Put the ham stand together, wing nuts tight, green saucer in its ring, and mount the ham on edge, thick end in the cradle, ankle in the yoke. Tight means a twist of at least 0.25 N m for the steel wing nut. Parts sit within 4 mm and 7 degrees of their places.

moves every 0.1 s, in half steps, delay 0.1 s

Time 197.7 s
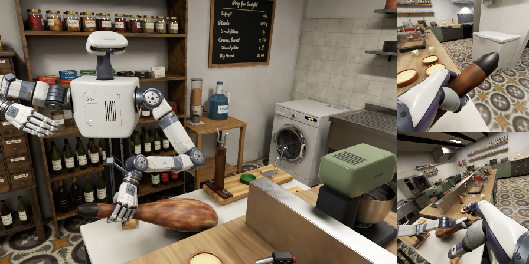C520 R376582486570556544561486422096t516488623i521606624m504606625r488607621l472604602e266552538 L427657457449580467460512591001t514463623i523439619m505455608r490461607l469439611e497647552

L467410472491502513500e480492452
L467414472493502512500e480490452
L467412473493502512500e479488450
L467410473491502513500e477488451
L470410474490502511500e476488449
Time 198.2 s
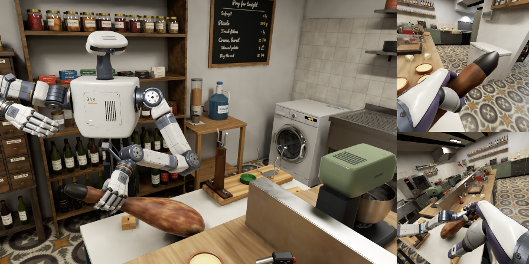C520 R376582486570556544561486422096t516488623i521606624m504606625r488607621l472604602e266552538 L421640450440570462458513590001t514463623i523440619m505455607r490460607l468439611e492646545

L472410473490502511500e476484449
L473412475492502511500e474482450
L473410475490502511500e475482452
L474408477490502511500e475480452
L477408480491502513500e478478453
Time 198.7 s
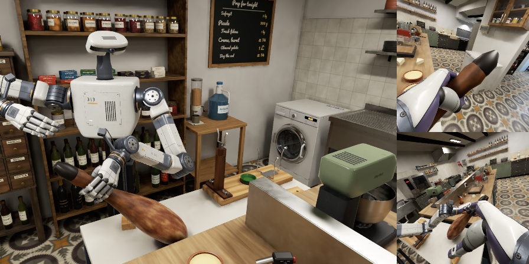C520 R376583485570556544561486422096t516488623i521606624m504606625r488607621l472604602e266552538 L414622442430556456456515588000t513463623i523440619m505455607r490460607l468439611e485645536

L482406480489502514500e482480458
L487404482487502515500e482480462
L491402486485502516500e484480466
L500396491484500517500e489480468
L504394498484500517500e493480470
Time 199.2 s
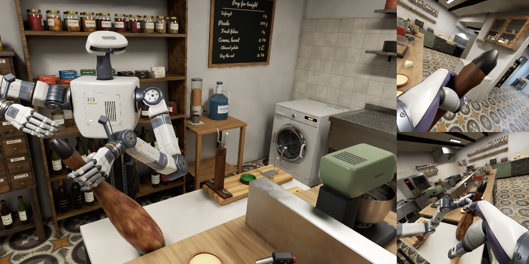C520 R376583485570556544561486422096t516488623i521606624m504606625r488607621l472604602e266552538 L411604435421536450453516587000t512463622i523440619m505456607r490460607l468439611e479644530

L514398507484502517500t507470488l506506499e501482479
L524400513482502517500l506508498e509488487
L535406523481502516500t509470488l507508498e522490494
L547422533484504512500l507508498e534486502
L556428544485504509500t509470487l507508498e549484510
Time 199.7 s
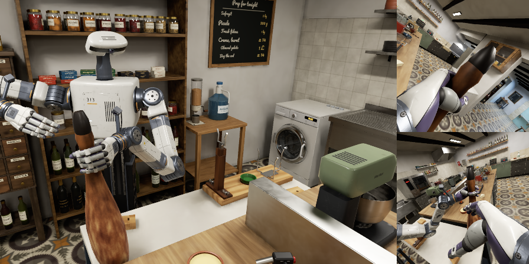C520 R376583485570556544561486422096t516488623i521606624m504606625r488607621l472604602e266553538 L417587435417508445447516583000t513464623i522441618m505456607r490460608l469442611e476646532

L562430552487502506500t509470487l506509497e560482514
L567432557487502502500
L567436557488502499500
L557442550489502496500t504473489m500503497r501503497l505505498
L547444544490502494500t503474489m500503497r501503497l505505498
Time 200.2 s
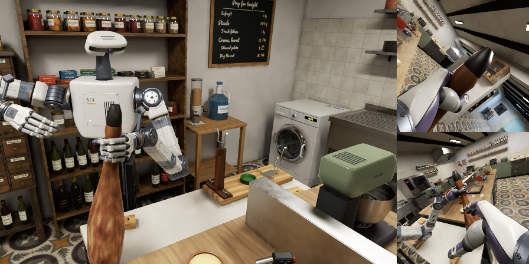C520 R376583485570556544561486422096t516488623i521606624m504606625r488607621l472604602e266552538 L432581443417488446445514582000t518460621i522444617m505461601r491465603l472449608e483650543

L539450537490500494500t502476489l504505497
L532452536489500492500r500501499l504506497
L530450536489498492500t501478490l504506497
L530448536488498494500l504506497
L530448536488500494500
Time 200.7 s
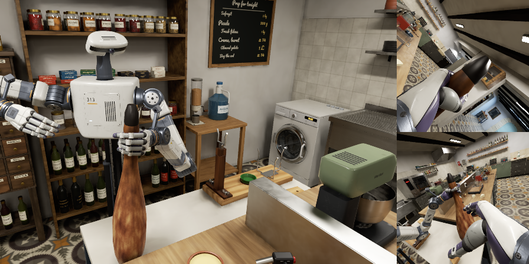C520 R376583485570556544561486422096t516488623i521606624m504606625r488607621l472604602e266553538 L443578450418480447444514582000t517455619i522442618m505462601r491468601l476455606e489650551

L528450536490500494500t503478491l504505497
L518452529491500491500l505506496
Lt502478490l505506496
Ll505506495
Lt501478490l505506495
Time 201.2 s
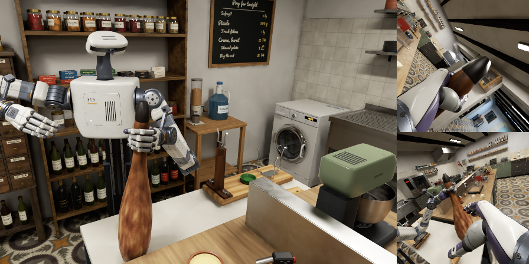C520 R376583485570556544561486422096t516488623i521606624m504606625r488607621l472604602e266552538 L449576454419475447443514581000t517456619i522442618m505462600r491468601l477459603e493650555

Ll506506495
L496454515
L496450515
L497442517
L495434518495502489500
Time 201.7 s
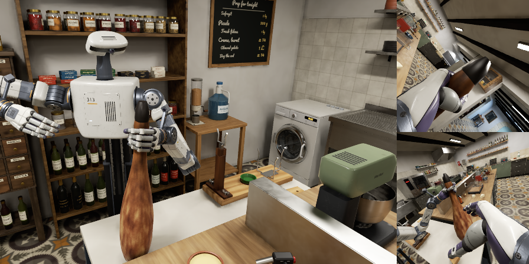C520 R376583485570556544561486422096t516488623i521606624m504606625r488607621l472604602e266552538 L449576453419476447443515581000t517456619i522443618m505462600r491468600l478462601e493650555

L495426518495506489500
L495422518496510491500
L493422519496516491500
L493424519498518490500t503478490
L494428516500520491500e577416477
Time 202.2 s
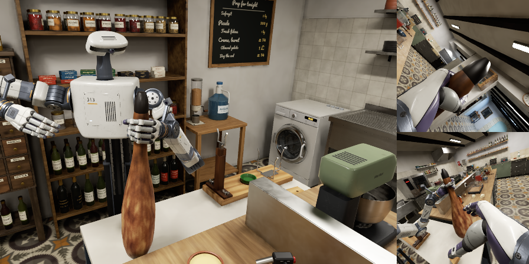C520 R376583485570556544561486422096t516488623i521606624m504606625r488607621l472604602e266552538 L449567454415475454449517584000t517456619i522443618m505462600r491468600l478462601e499644551

L492432517501522493500e577410481
L492438517501522493500
L492440517501522493500
L492438517503522492500
L494438516503522492500
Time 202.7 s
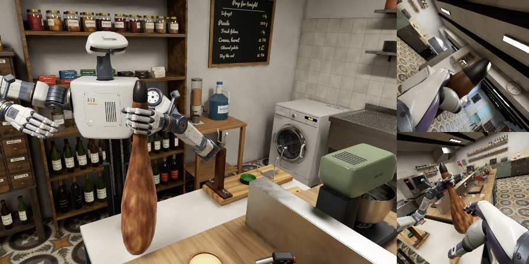C520 R376583485570556544561486422096t516488623i521606624m504606625r488607621l472604602e266553538 L448559455407475472466519592000t517457619i522444617m505463600r491468601l477462601e515627549

L496438515501522493500
L495438513501522493500
L495438513501522493500
L494438516501522493500
L493440519500522491500
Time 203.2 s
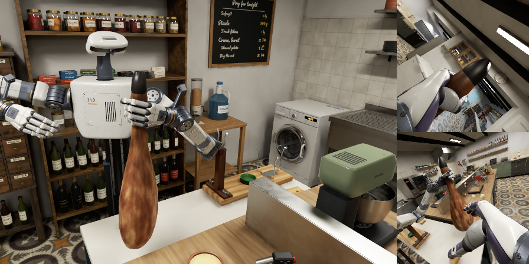C520 R376583485570556544561486422096t516488623i521606624m504606625r488607621l472604602e266553538 L448552455404474491486519597000t517457619i522444617m505463600r491468601l477462601e514623542

L493438519500522491500
L493438519502522490500
L492438519500522491500
L492440519499522489500
L491440518499522489500
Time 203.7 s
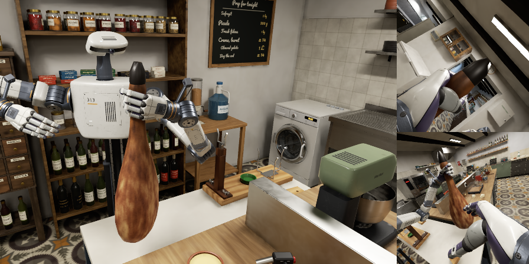C520 R376583485570556544561486422096t516488623i521606624m504606625r488607621l472604602e266553538 L447545456404474511506519598000t517457619i522444617m505463600r491468601l477462601e507622532

L491440518498522490500
L489442519498522490500
L489440519498522490500
L490440520498522490500
L488440521498522490500
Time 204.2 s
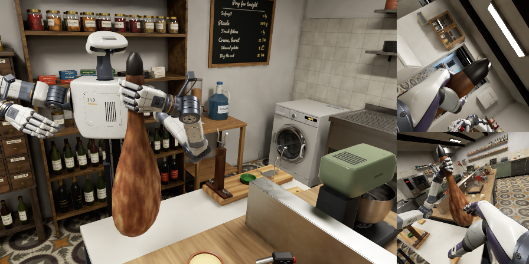C520 R376583484570556544561486422096t516488623i521606624m504606625r488607621l472604602e266553538 L446538456409474532528519594000t517457619i522444617m505463600r491468601l477462601e501615521

L488442521498520490500
L489440523496522491500
L489440523496522491500
L488440521495522489500
L488442521495522489500
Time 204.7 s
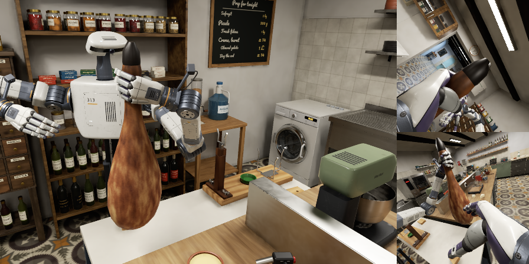C520 R376583485570556544561486422096t516488623i521606624m504606625r488607621l472604602e266553538 L446531457416473548544519588000t517457619i522444617m505463600r491468601l477462601e496609514

L486444522495520489500
L487448524493516490500
L490452525494514492500
L491456524494510492500
L491460522493506490500
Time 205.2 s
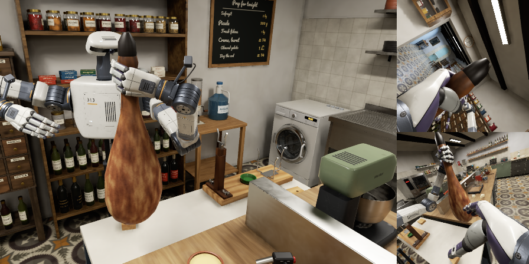C520 R376583484570556544561486422096t516488623i521606624m504606625r488607621l472604602e266553538 L445526457426473561558519579000t517457619i522444617m505463600r491468601l477462601e491601508

hold
hold
hold
hold
hold
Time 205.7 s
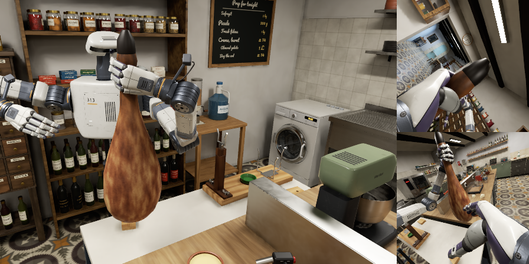C520 R376583485570556544561486422096t516488623i521606624m504606625r488607621l472604602e266553538 L444525457427473563560519577000t517457619i522443617m505463600r491468601l477462601e490600507

hold
hold
hold
hold
hold
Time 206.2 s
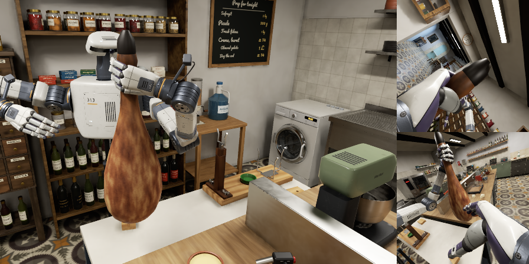C520 R376583484570556544561486422096t516488623i521606624m504606625r488607621l472604602e266553538 L445525457427474563560519578000t517457619i522443617m505463600r491468601l477462601e490600507

hold
hold
hold
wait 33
B500501500
B498504499
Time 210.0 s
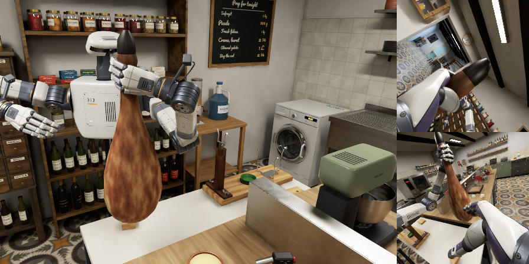C520 R376583484570556544561486422096t516488623i521606624m504606625r488607621l472604602e266553538 L445525457427473563560519578000t517457619i522443617m505463600r491468601l477462601e490600507

B495509498
B493514498
B490517497
B487521496
B486526495
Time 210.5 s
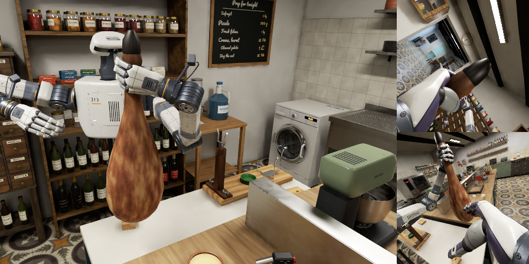C520 R381583487570556544560486421096t516488623i521606624m504606625r488607621l472604602e271553542 L448525460428473564561520577000t517457619i522443617m505463600r491468601l477462601e495600510

B484530494
L499468522 B480533494
B478536493
B477540492
B475542492
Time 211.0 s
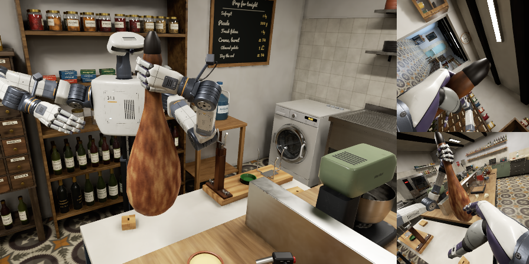C520 R395583498571556542558486420096t516488623i521606624m504606625r488607621l472604602e286553555 L462525469429473565562519576000t517457619i522444617m505463600r491468601l477462601e510600518

B472545492
B470548491
B468550490
B467552490
B465554489
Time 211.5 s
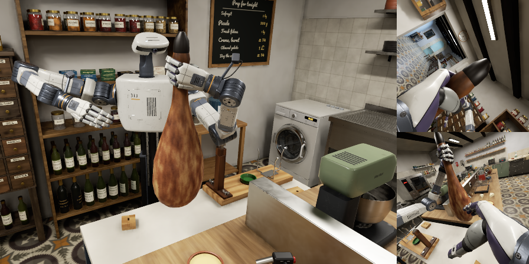C520 R419583517573556539555486418096t516488623i521606624m504606625r488607621l472604602e316553581 L485525486432473568565519573000t517457619i522443617m505463600r491468601l477462601e537600534

B463556489
B462557489
B460558489
B459559488
B457560488
